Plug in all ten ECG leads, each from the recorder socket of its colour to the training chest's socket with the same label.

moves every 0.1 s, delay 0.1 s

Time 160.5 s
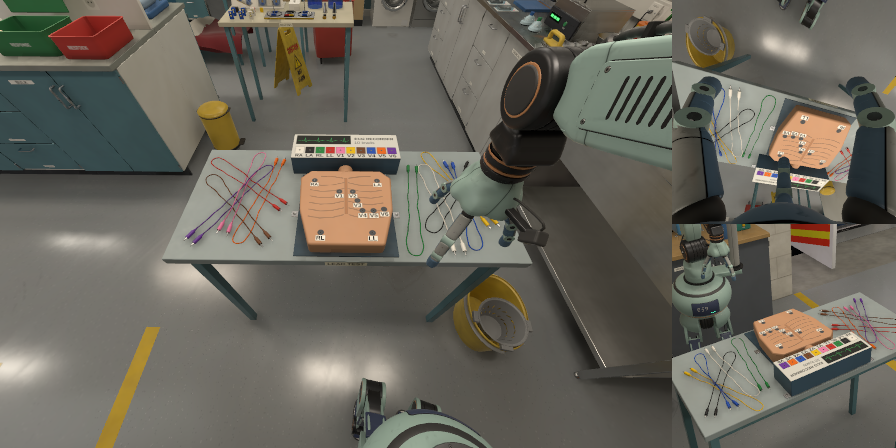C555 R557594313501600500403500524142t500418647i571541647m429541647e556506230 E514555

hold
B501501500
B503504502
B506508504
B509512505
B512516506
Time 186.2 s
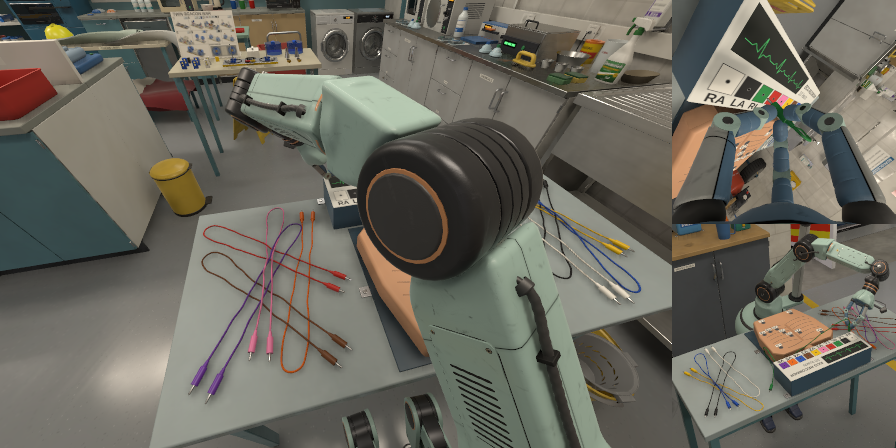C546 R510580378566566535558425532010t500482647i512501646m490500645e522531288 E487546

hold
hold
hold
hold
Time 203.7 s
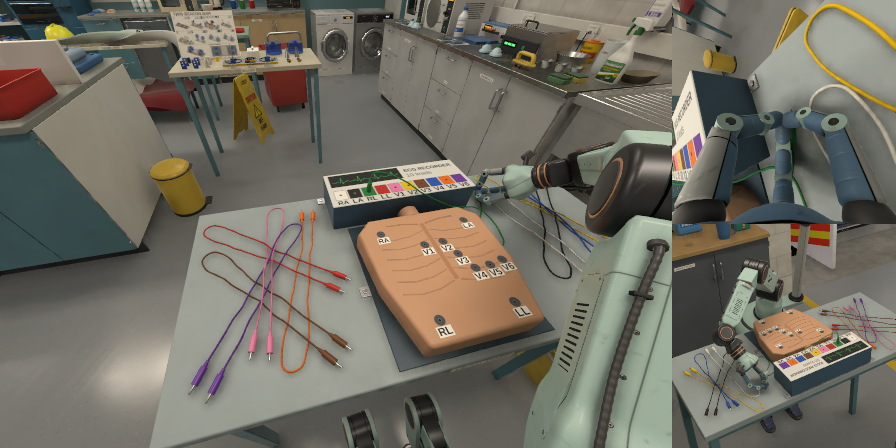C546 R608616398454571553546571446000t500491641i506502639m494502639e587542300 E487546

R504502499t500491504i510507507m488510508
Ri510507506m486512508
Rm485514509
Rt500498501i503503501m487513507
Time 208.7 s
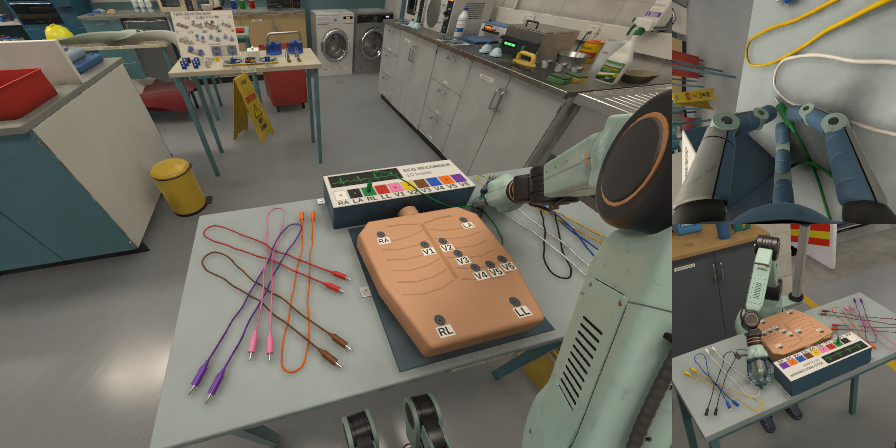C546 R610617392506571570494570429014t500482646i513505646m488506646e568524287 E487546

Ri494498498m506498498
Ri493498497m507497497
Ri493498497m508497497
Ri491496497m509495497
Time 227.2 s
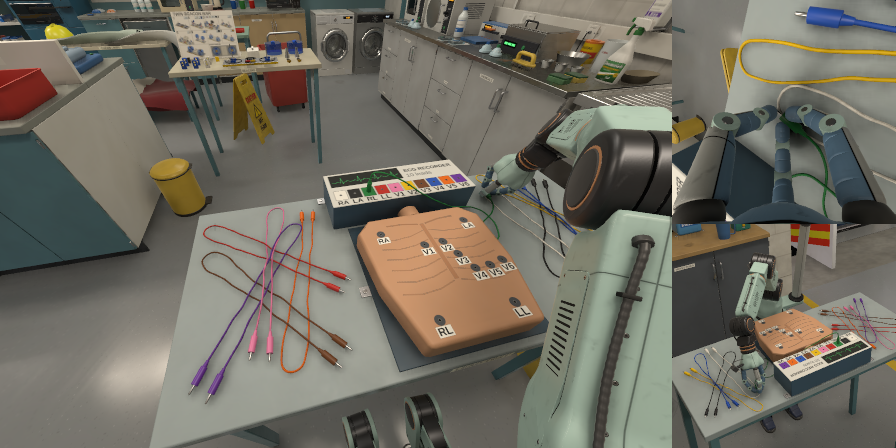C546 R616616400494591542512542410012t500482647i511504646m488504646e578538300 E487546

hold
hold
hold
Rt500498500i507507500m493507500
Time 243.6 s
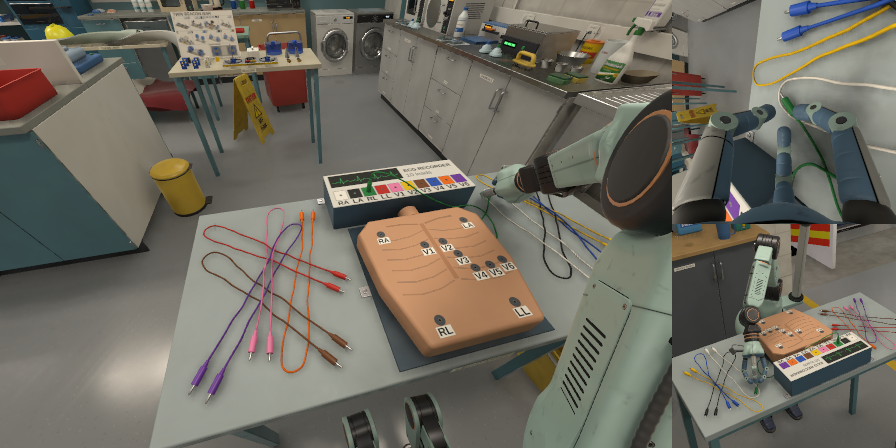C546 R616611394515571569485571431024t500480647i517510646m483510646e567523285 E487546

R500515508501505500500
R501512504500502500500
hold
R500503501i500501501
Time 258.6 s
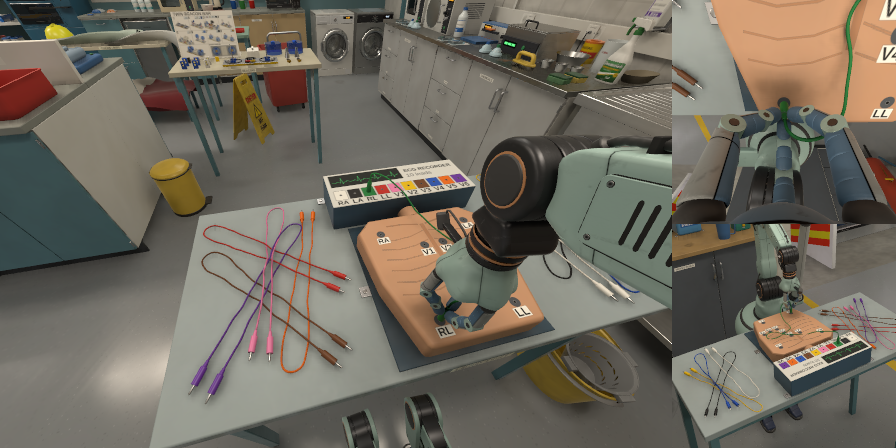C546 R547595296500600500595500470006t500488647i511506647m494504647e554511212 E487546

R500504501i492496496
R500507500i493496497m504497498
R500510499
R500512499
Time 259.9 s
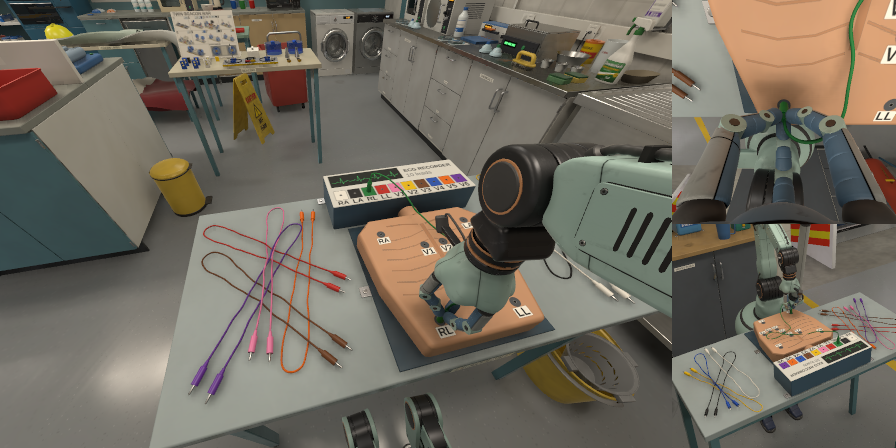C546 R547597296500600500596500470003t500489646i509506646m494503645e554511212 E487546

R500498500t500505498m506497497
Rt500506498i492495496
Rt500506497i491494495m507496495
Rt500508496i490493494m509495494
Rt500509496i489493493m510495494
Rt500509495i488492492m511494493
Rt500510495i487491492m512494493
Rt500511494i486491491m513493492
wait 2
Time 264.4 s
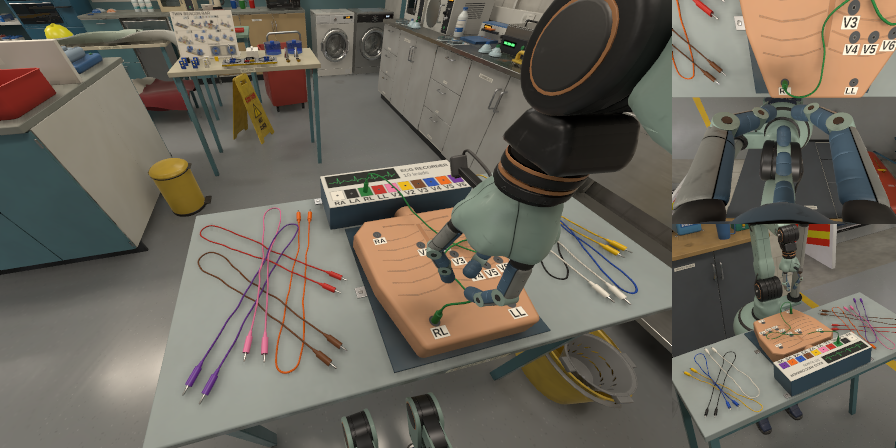C546 R544571295500600500595500470021t500482647i516509646m484509646e558511209 E487546

R487500499 B498486501
R486500498 B499486501
R486500498 B499486501
R488500499 B498487501
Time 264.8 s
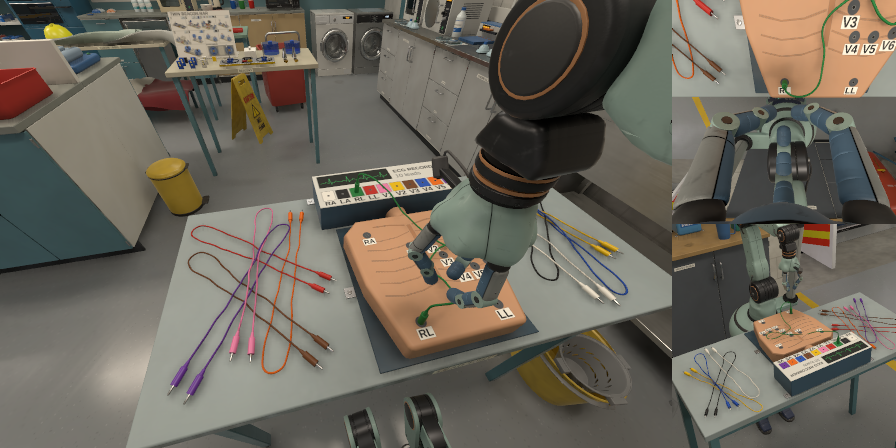C546 R538571295500600500595500470021t500482647i516509646m484509646e564511212 E487546

R489500499 B498489501
R491500498500501500500 B499491501
R494501500 B500493500
R496501500
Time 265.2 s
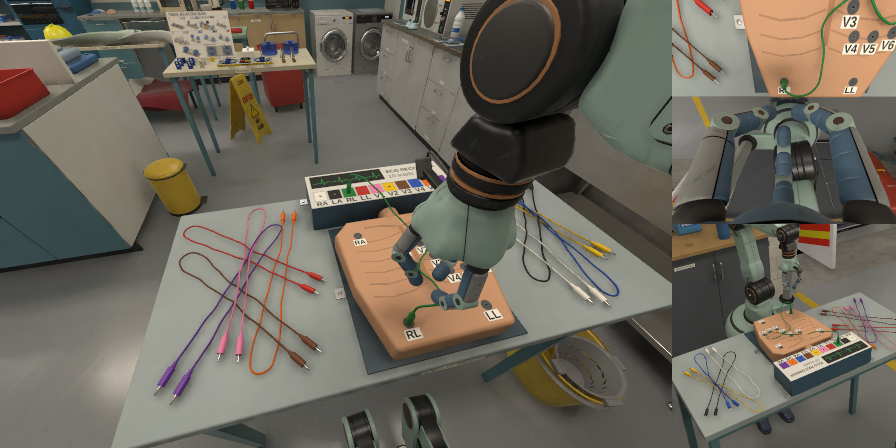C546 R533571294500600500595500470021t500482647i516509646m484509646e568511215 E487546

hold
hold
hold
hold
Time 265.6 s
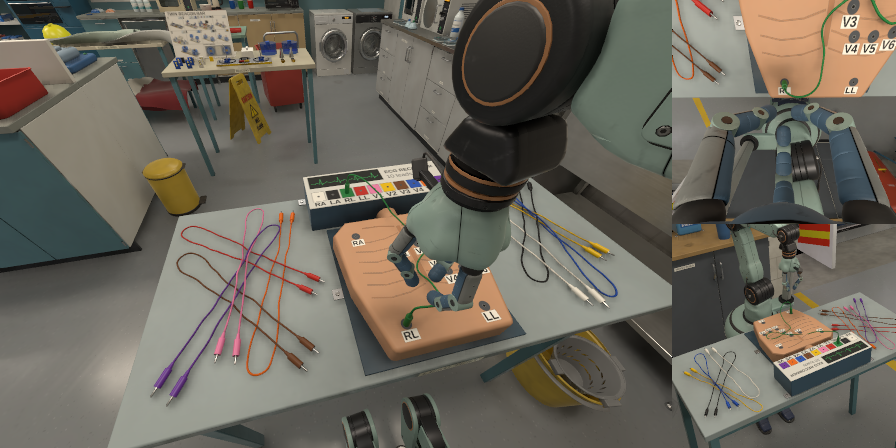C546 R532571294500600500595500469021t500482647i516509646m484509646e569511215 E487546

hold
hold
R506499506
R513498513500501501500
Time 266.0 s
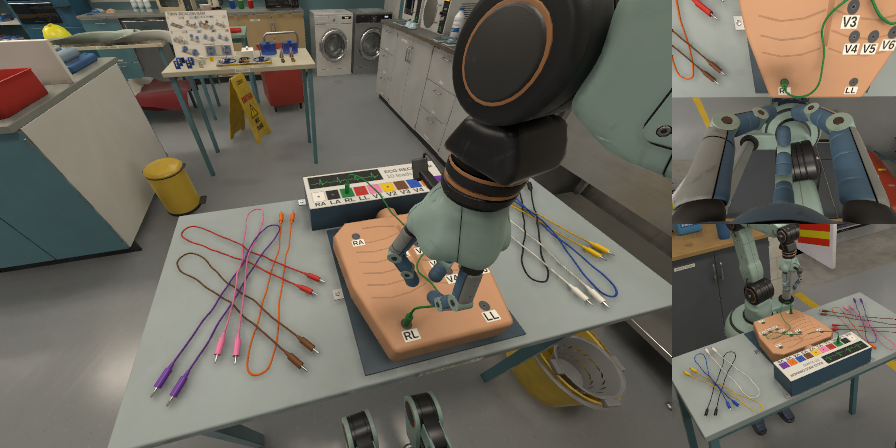C546 R533571294500600500595500469021t500482647i516509646m484509646e569511215 E487546

R520501521501503503500
R527505527502506505500
R534509533503508507500
R536512536504508508500
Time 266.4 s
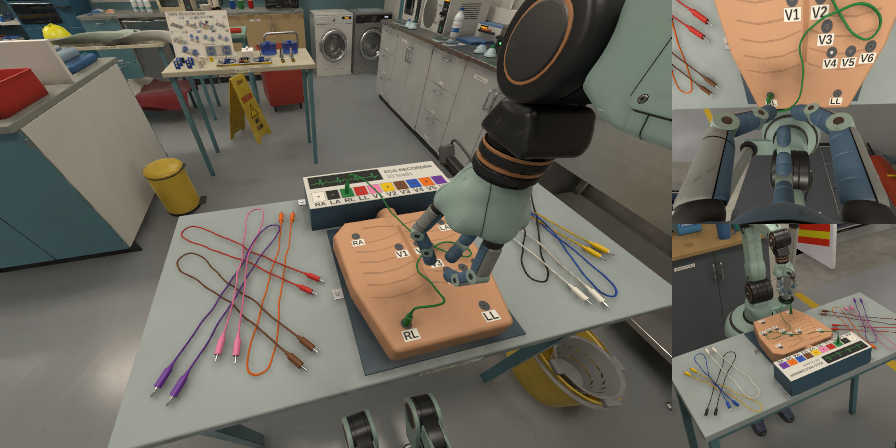C546 R543572304494600502593506463021t500482647i516509646m484509646e556510216 E487546

R538513537505508507500
R539514537505508507500
R539515537505508507500
R538515536505508507500
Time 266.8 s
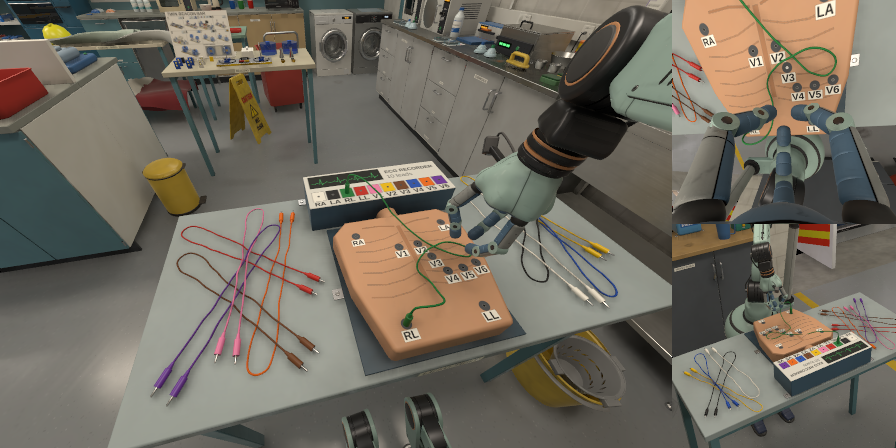C546 R559578320482598509586520453021t500482647i516509646m484509646e543509230 E487546

R537515536505509507500
R538516537505509507500
R537516538505509506500
R537516537506508506500
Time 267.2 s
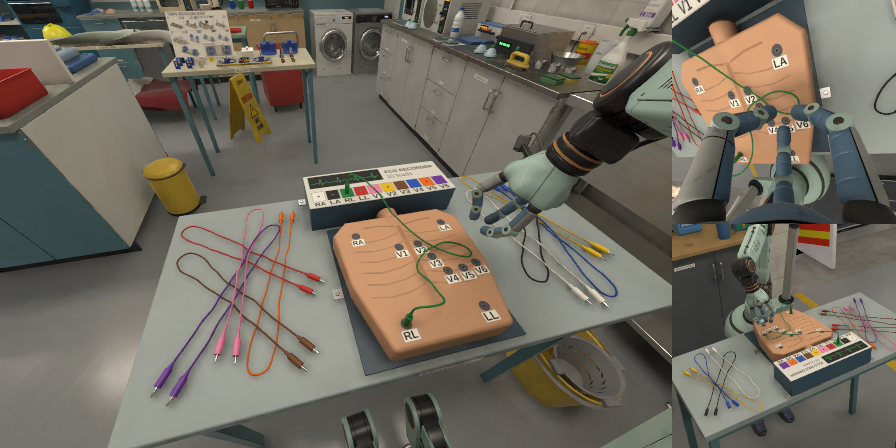C546 R575584336473595518577532445021t500482647i516509646m484509646e547509249 E487546

R537517537506508506500
R537517537506509506500
R536517537506509506500
R536517536507509506500
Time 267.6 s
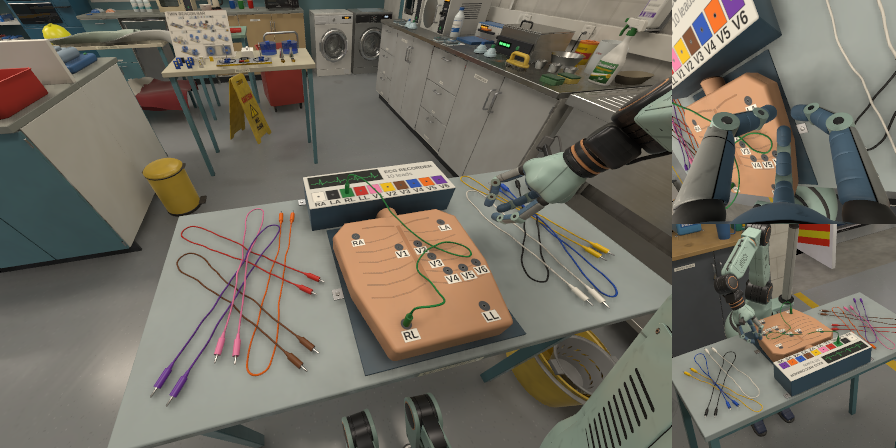C546 R591591352468590529566544439021t500482647i516509646m484509646e558513266 E487546

R536517537507509506500
R535517537507508506500
R536518537507508506500
R536518537508509505500
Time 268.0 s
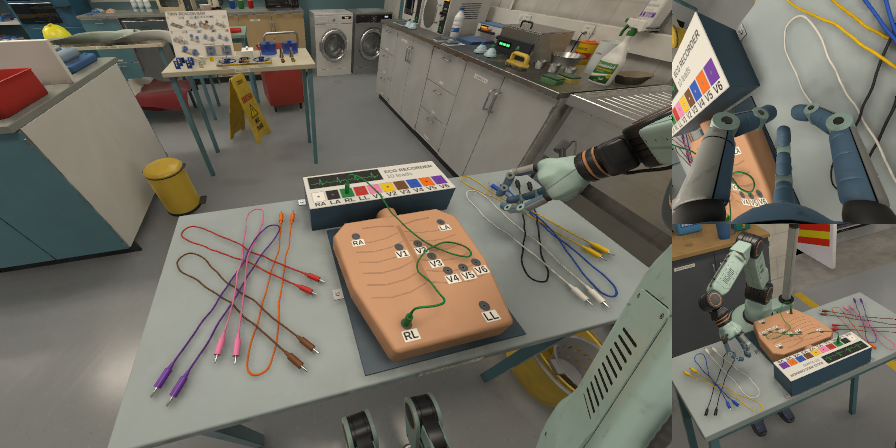C546 R607598369464583542554555436021t500482647i516509646m484509646e572521279 E487546

R535517537508509505500
R534517537508508505500
R531516534507508504500
R526514529506507504500
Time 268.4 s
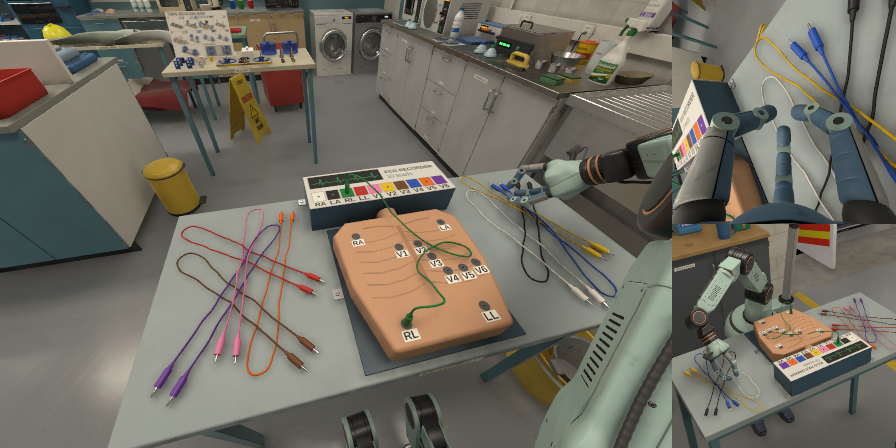C546 R623605384464575555541566437021t500482647i516509646m484509646e586532290 E487546

R519511522505505503500
R513508517503503501500
R507504511
R504503506
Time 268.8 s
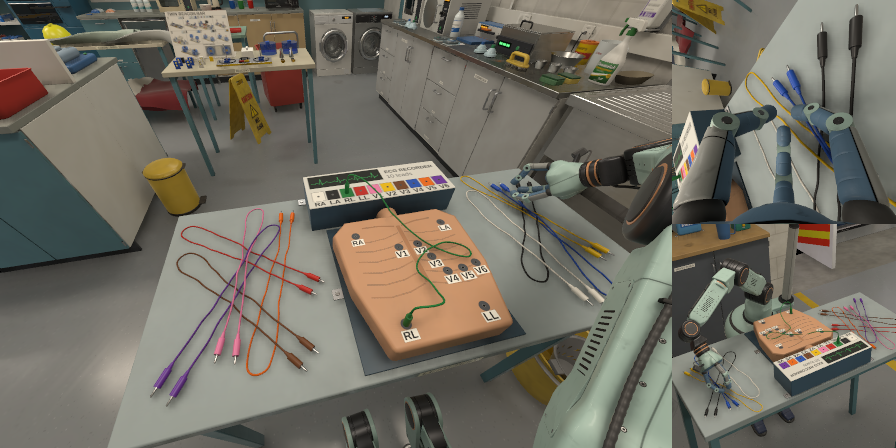C546 R632609393465571561535570438021t500482647i516509646m484509646e594541295 E487546

R501501503
hold
hold
hold
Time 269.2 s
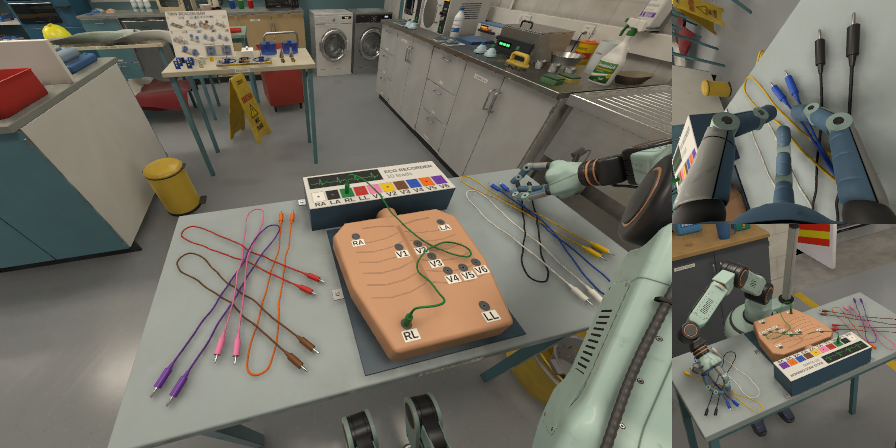C546 R632610394465571561535570438021t500482647i516509646m484509646e595543296 E487546

hold
R497501506500501501500
R493503512
R490506516500502500500
R488508519
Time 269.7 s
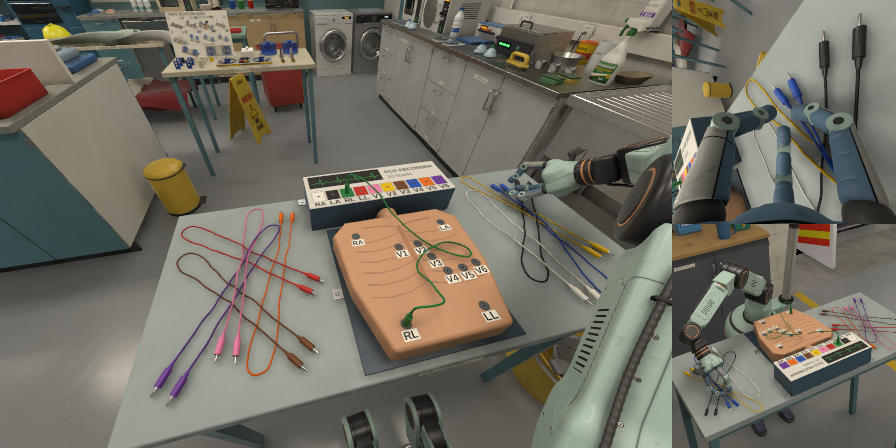C546 R631610397465571561534571438021t500482647i516509646m484509646e595544298 E487546

R490511517501502500500
R493513512
R496512507
R498510504
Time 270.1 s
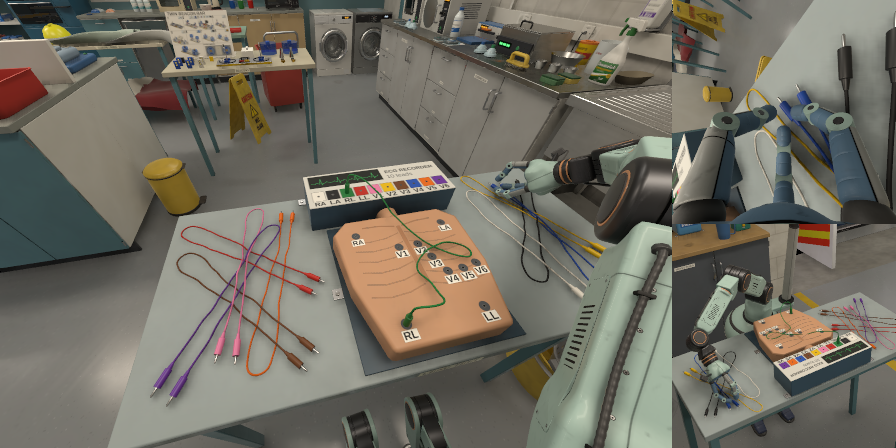C546 R627615404467570563533571438020t500482647i515507646m484509646e593547301 E487546

Ri502505502
Ri504507503
Ri505509504m501501501
Ri506510505
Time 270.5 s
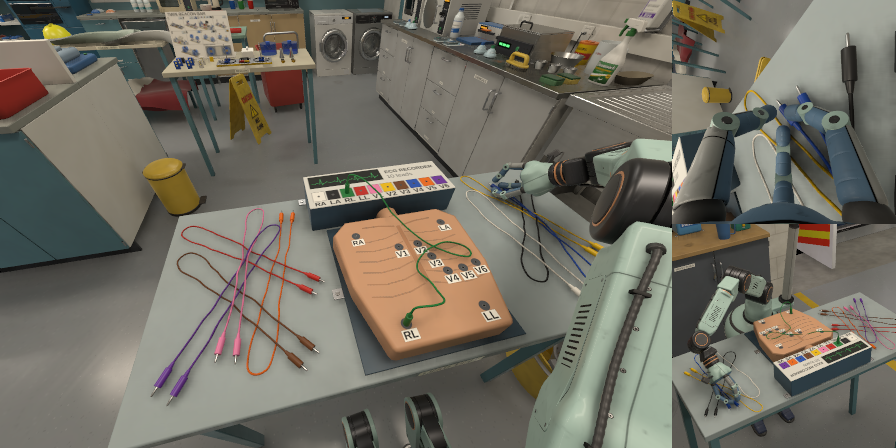C546 R626616405467570563533571438017t500482647i513501644m484508646e593547302 E487546

Ri506511505
Ri506512504
R498504500i506513504m500502500
Ri506514504
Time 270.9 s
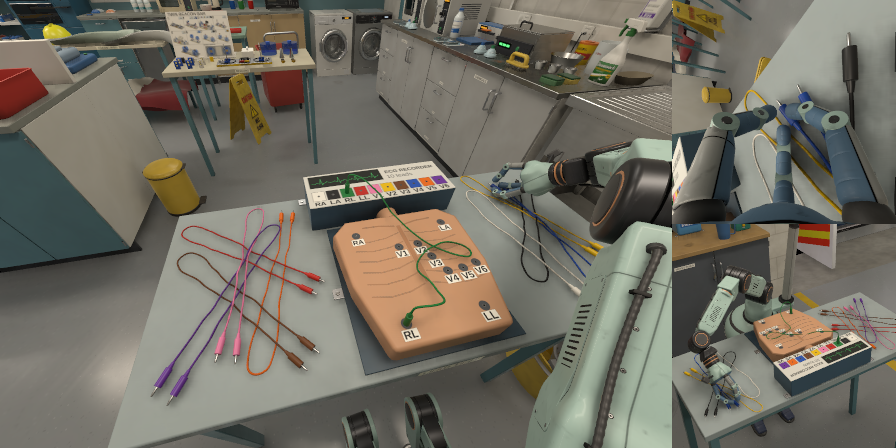C546 R626616405468570563533571438018t500482647i515502645m485508647e593547302 E487546

R498506500i506514504
R500508501i505514503m499500500
R504508502i505515503
R505507503i505516503
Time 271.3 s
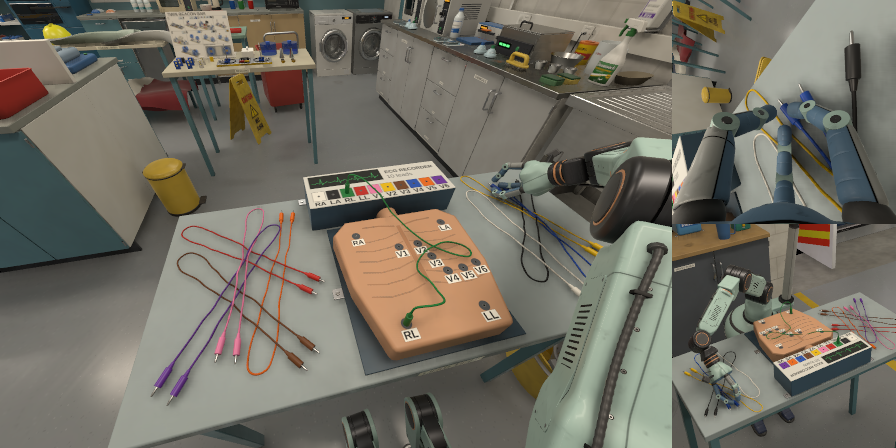C546 R626616405468570564533571438019t500482647i516503646m485509646e593547302 E487546

R502506502i506517504
R499506500i507518504
R498507500i507519505
R498507500i506520504
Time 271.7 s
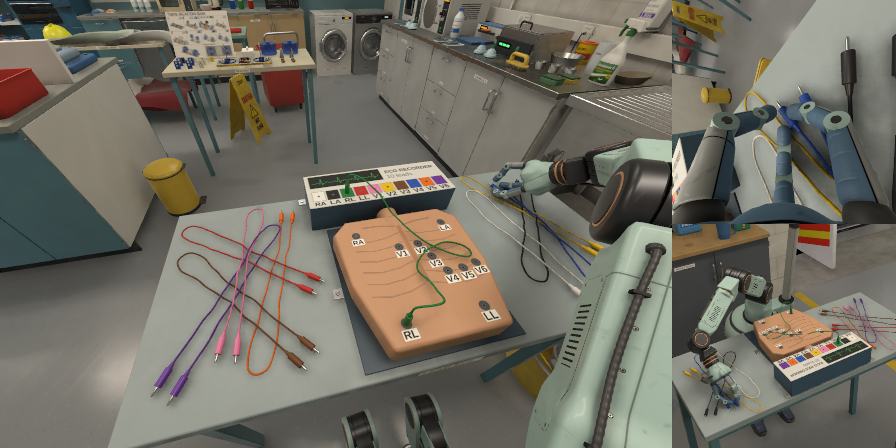C546 R627615405468570563533571438019t500482647i515504645m484509646e593547302 E487546

Ri506521504
hold
R500508500i505522504
Ri504522504
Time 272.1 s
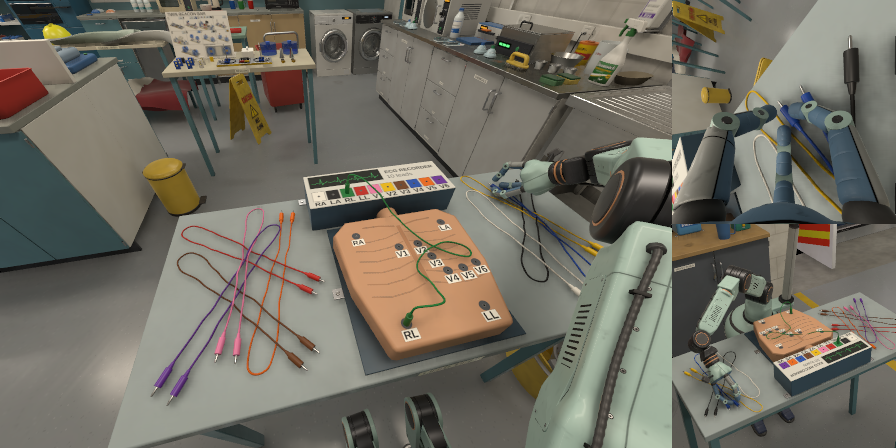C546 R626615405468570564534571438020t500482647i517505646m484509647e593547302 E487546

Ri499502500m509495497
hold
Rm509495496
Rm509495496
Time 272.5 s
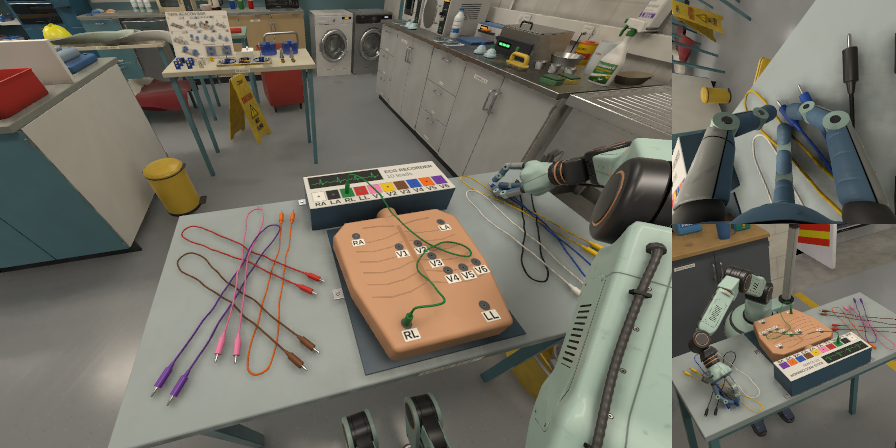C546 R626616405468570563533571438014t500482647i514502645m490506645e593547302 E487546

Rm508495496
hold
Rm508496496
Rm505498498
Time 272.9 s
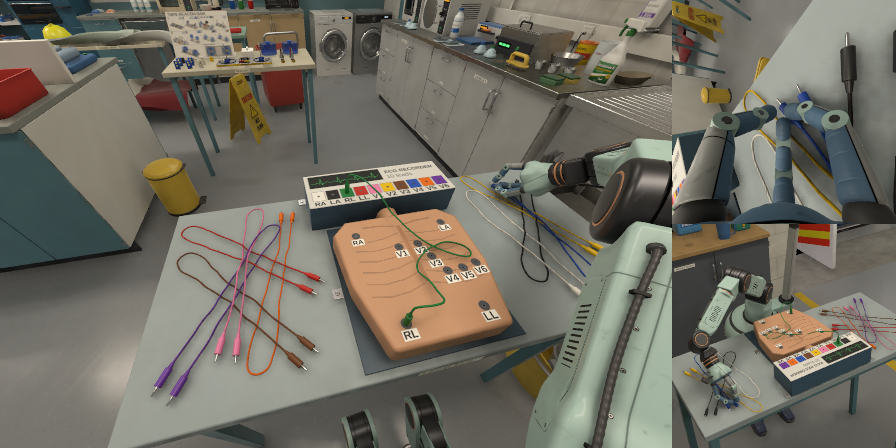C546 R626616405468570563533571438007t500482647i514501644m499500641e593547302 E487546

Rm502500499
Ri501506502m499501500
hold
hold
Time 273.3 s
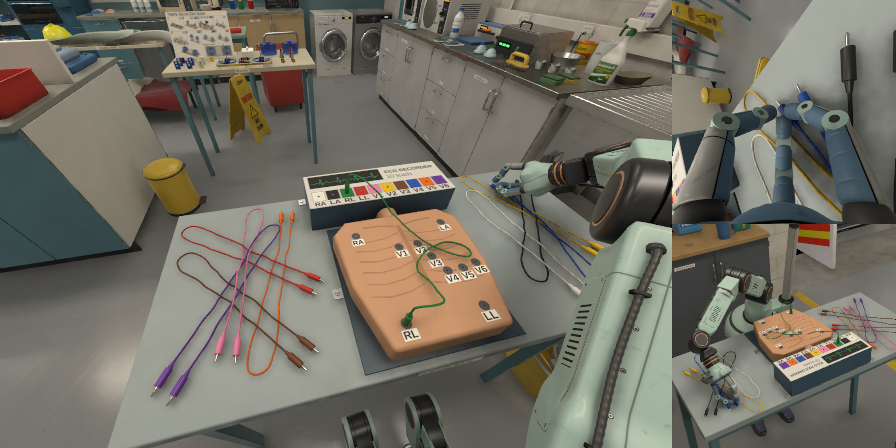C546 R627616405468570563533571438007t500482647i514500644m501499639e593547302 E487546

Rt500499500i505508503m482511507
R499504501i506509503
Rt500499500i507511503m484510506
Ri506512503m490508504
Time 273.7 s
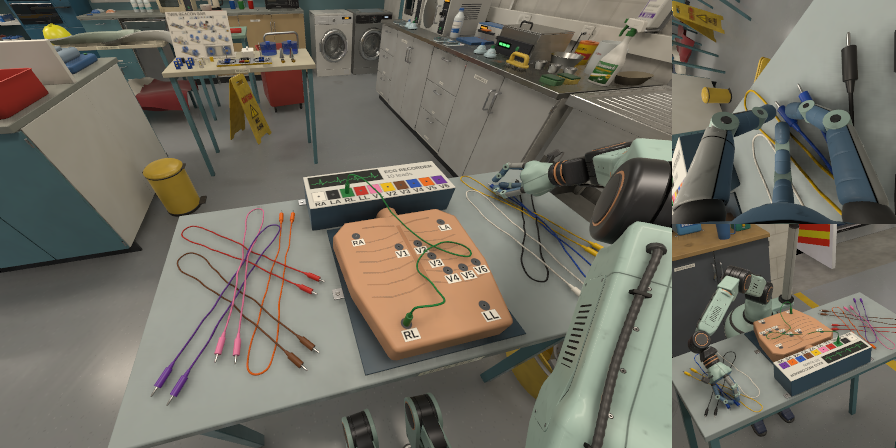C546 R626616405468570563533571438017t500481647i516501644m487506645e593547302 E487546

R500504501i506513504m497502501
R500502500i506514504m498502501
R501499499i506515504
R502494496i505516504
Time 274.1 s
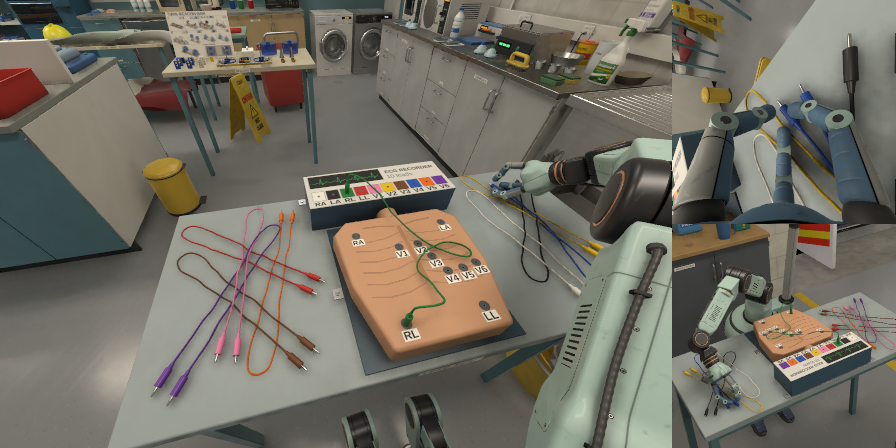C546 R626615405468570563533571438023t500481647i518504645m483510646e593547302 E487546

R505491491i503515503m501500500
R509490484i501512502
R510491481i500505501
R508494483i497493499
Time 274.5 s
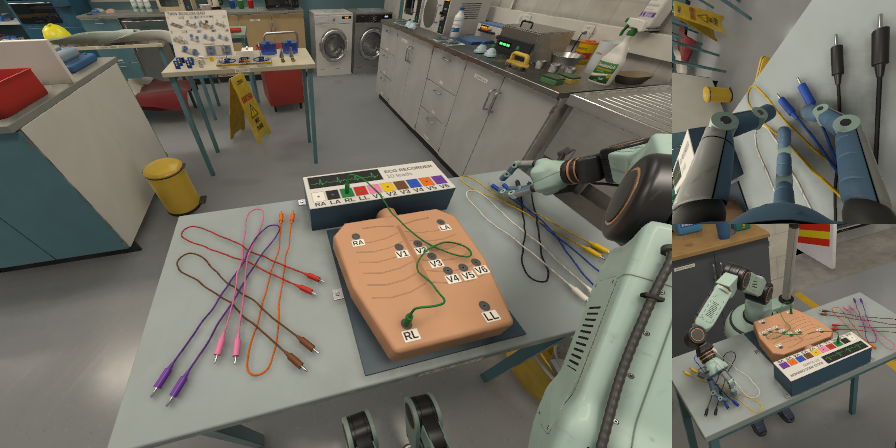C546 R629611400467570563532571438030t500481647i520521649m483510647e593544299 E487546

R507497488499500500500i497490498
R505499492i497491498
R502499495
hold
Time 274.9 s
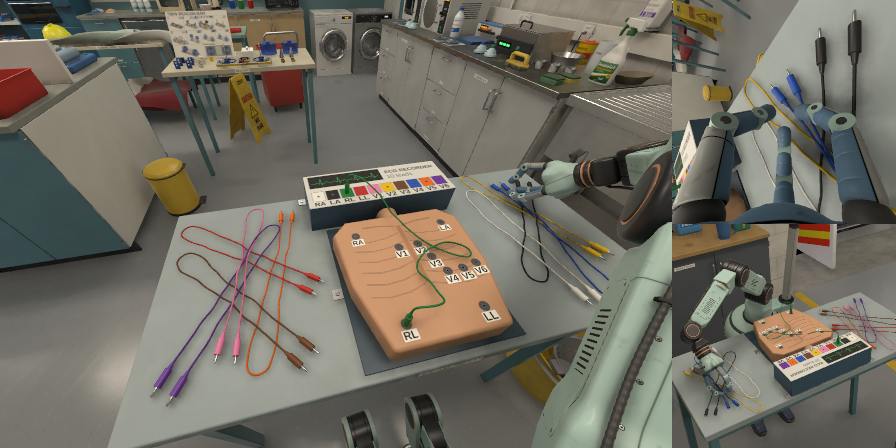C546 R631610395467571563532571437024t500481647i518511647m483510646e594542296 E487546

R500500500
hold
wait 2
R497500507498501498500
R493500516495502497500
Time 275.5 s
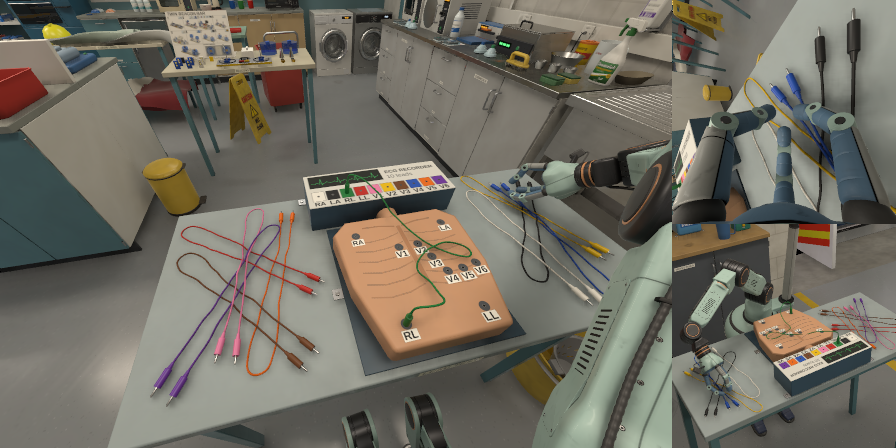C546 R631610395467571562533570437024t500481647i517510647m483510646e594542296 E487546

R488501523493503496500
R487504526492504496500
R489509521492503496500
R493514514494502497500
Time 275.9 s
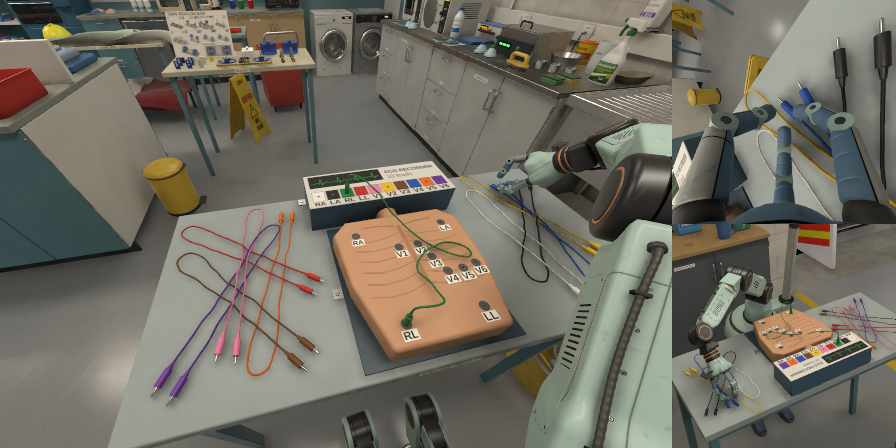C546 R627611404474579556533561428024t500481647i517510647m483510646e591545301 E487546

R497514507
R499512502499501499500
R500508500
hold
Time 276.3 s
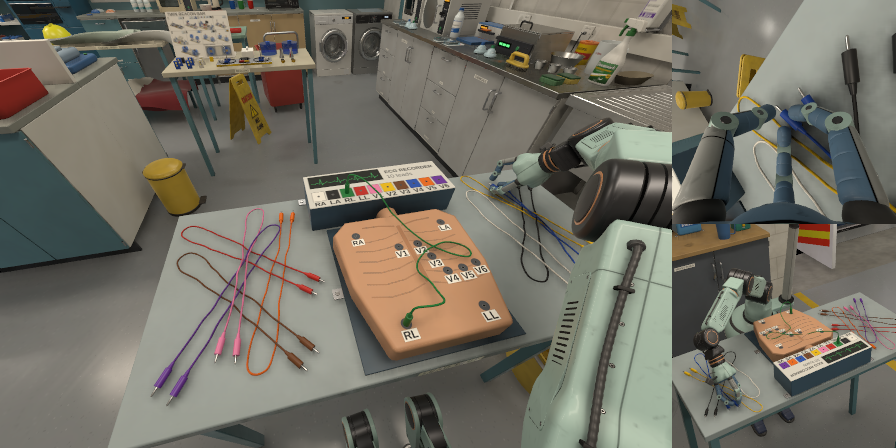C546 R626616407478582553534557425020t500481647i515506645m483509646e591549305 E487546

Ri503506502m499501500
Ri504507502
Ri498502502m505497501
Ri494499500m508496498
Ri491499498m509495497
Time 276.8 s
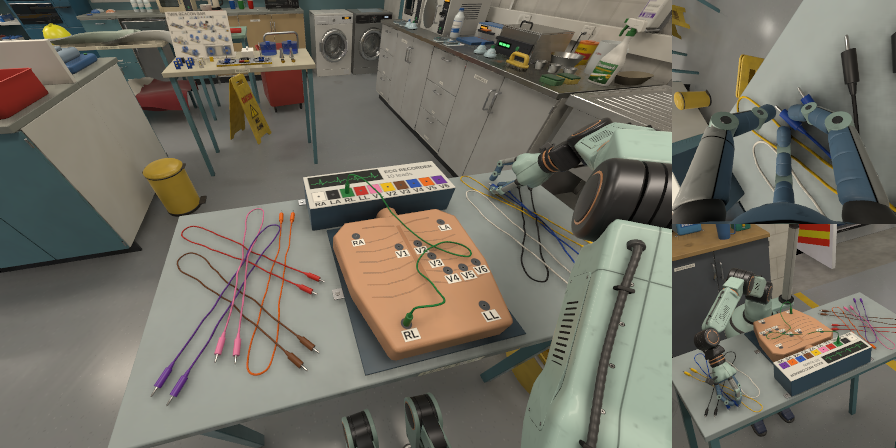C546 R626616407478582553534557425020t500481647i515505645m484509646e590549305 E487546

Rm510495495
Rm510495495
Ri496501499m511496495
Ri495502499m509498496
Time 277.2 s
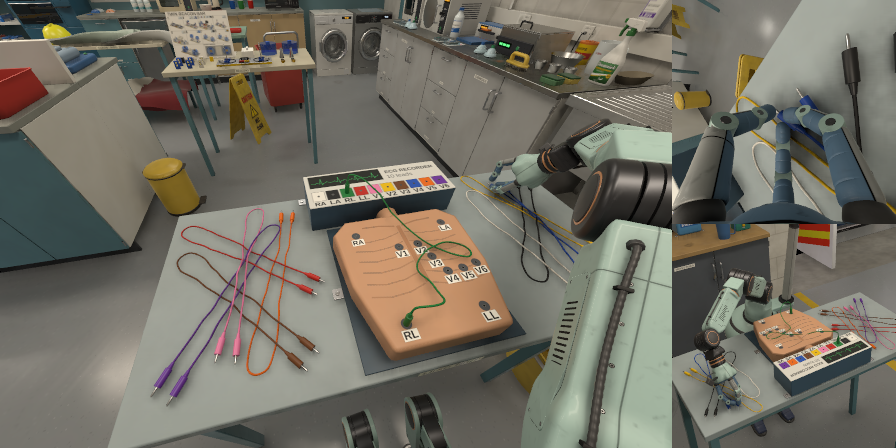C546 R626616407478582553534557425011t500481647i509502644m490504645e590549305 E487546

Rm508499497
Rm507499497
hold
hold
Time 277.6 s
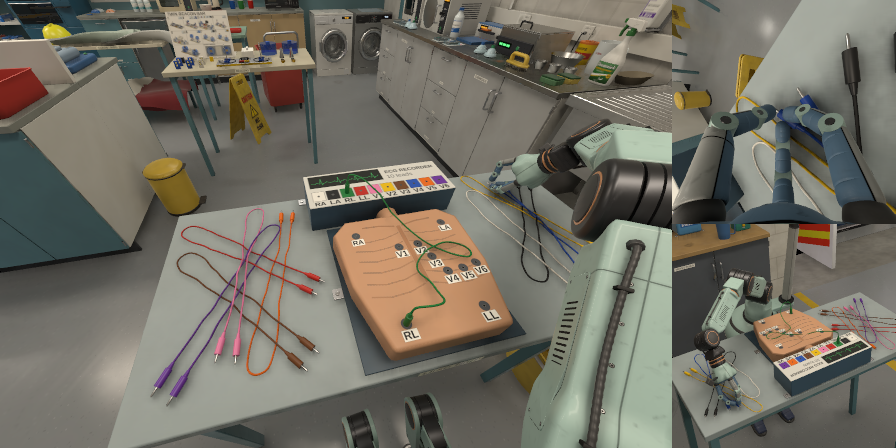C546 R626616407478582553534557425011t500481647i510501645m491504645e590549305 E487546

R499500500
R496496500
R489495500
R483495500i493500498
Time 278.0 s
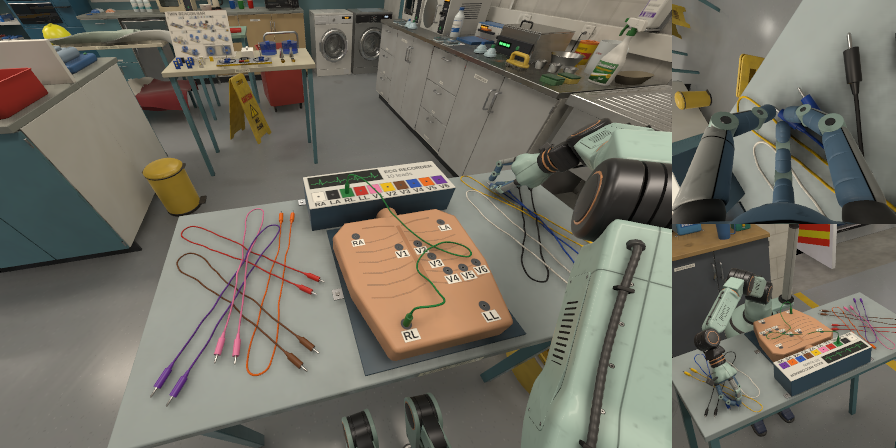C546 R625616407478582552534557425011t500481647i510503645m491504645e590548304 E487546

R484498500i492499497
R489503500i492498497
R494505500i492498497
R497504500
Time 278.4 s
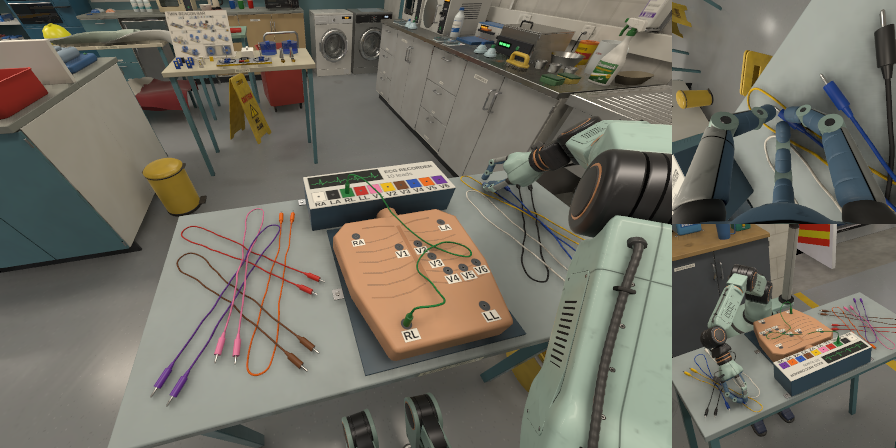C546 R619615407477582552533557425011t500481647i510503646m490504645e586545303 E487546

R499503500i491499497
hold
hold
Ri496500498m504500498
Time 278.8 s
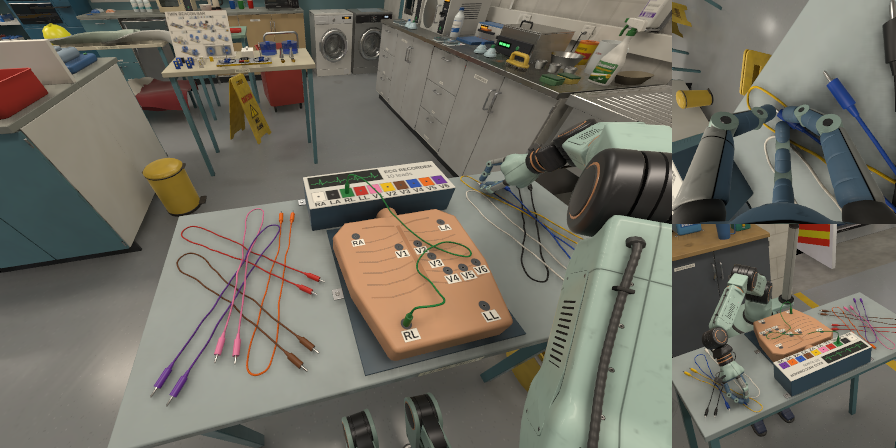C546 R618616407477582553533557425010t500481647i509501646m490504645e586545304 E487546

Ri500501500m500501500
Rt500498500i502502500m498501500
R500500500t500497500i504502500m497502500
R500497500t500501500
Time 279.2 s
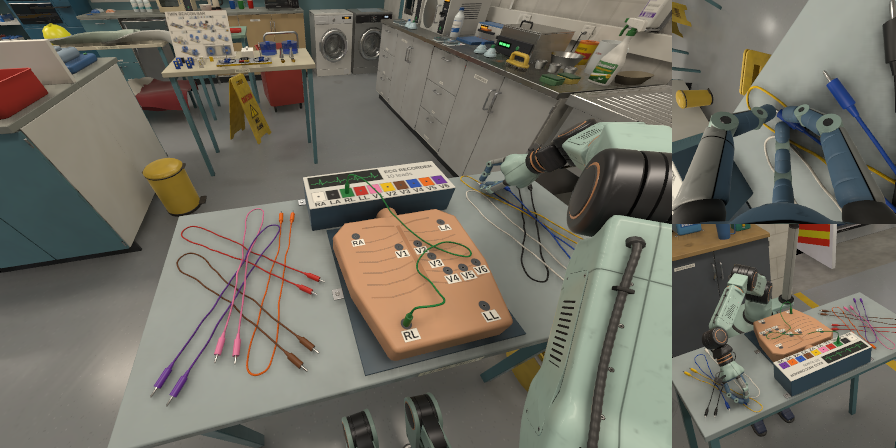C546 R618616407477582553533557425012t500480647i510501646m489504645e586545304 E487546

R501494498t500501500
R503489493503500501500i505505501m497503501
R506487487506500503500i504506501m497503501
R509487480508501504500m497503501
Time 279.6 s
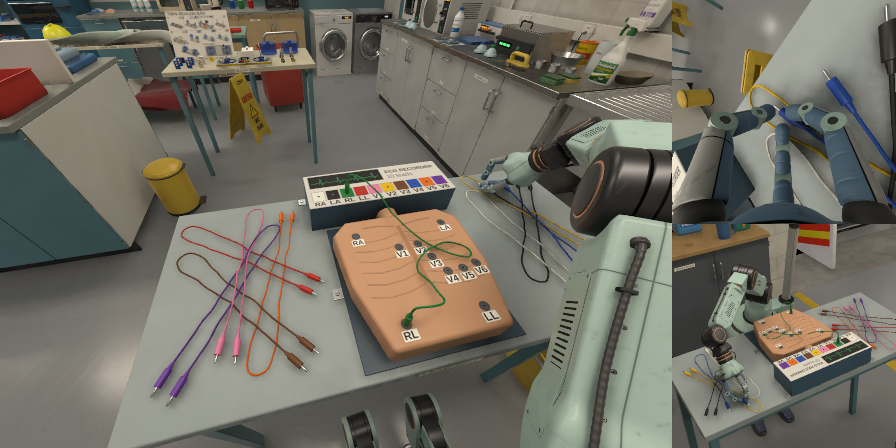C546 R619614406477581554533558426017t500480647i514504646m487506645e586543302 E487546

R511492475509501505500i502503500m498503501
R510496477508500504500i501502500m498502501
R508498484505500502500
R505500490
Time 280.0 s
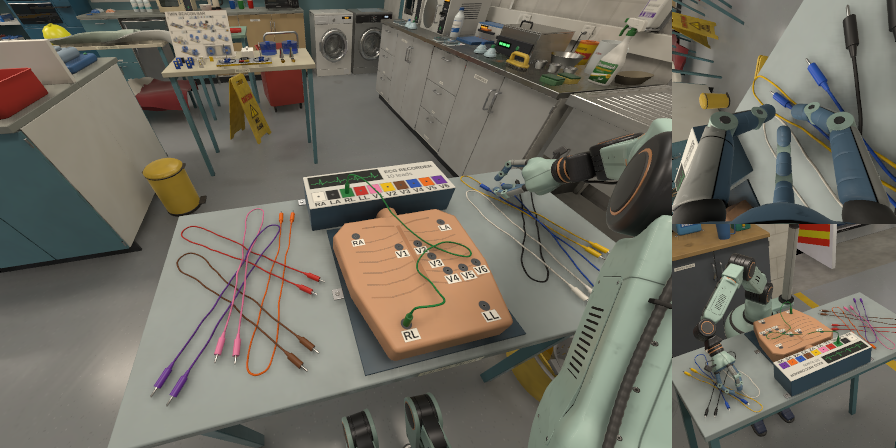C546 R623610397473572564529569434023t500480647i517509646m484509646e586536295 E487546

R503500494
R501500497500499500500
hold
hold
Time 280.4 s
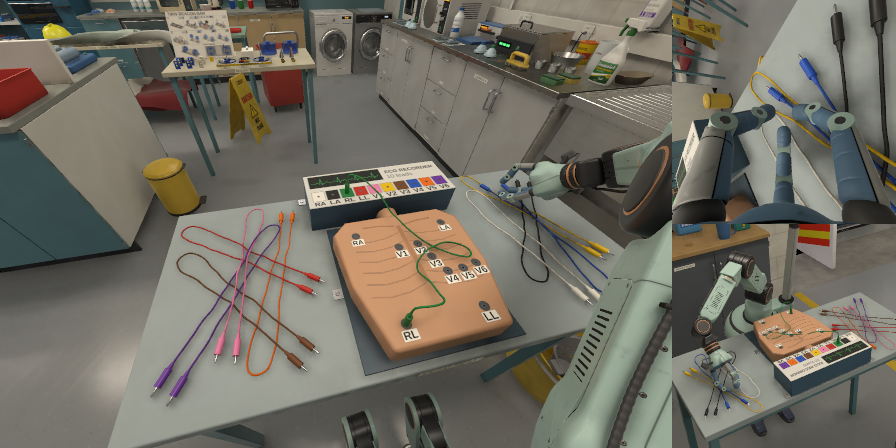C546 R624610394472571565528571435024t500480647i517510646m483510647e586535293 E487546

hold
hold
R497502507500498500500
R494503514500496500500
R492506519500495500500
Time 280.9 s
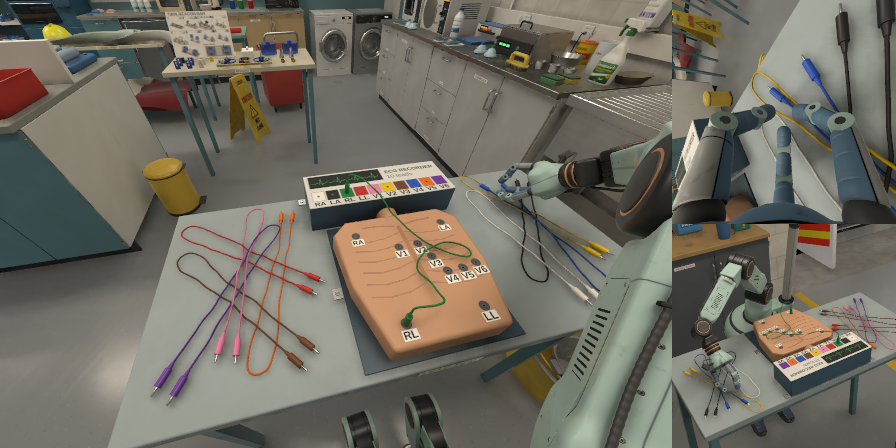C546 R623610396470571564530571436024t500480647i517510646m483510647e587536294 E487546

R491508521500494501500
R491511519500494501500
R493513514500496500500
R496511508
